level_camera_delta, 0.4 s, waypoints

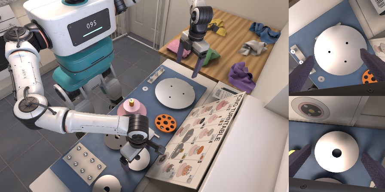R 0 711 242, 0 100 0, -65 0 -76, 122. L 228 560 630, 0 100 0, 49 0 -87, 112. Base. Camera 746, 3 78 62, 100 -4 0

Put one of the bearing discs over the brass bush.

R500502500501500499470 L500500500 B500500500
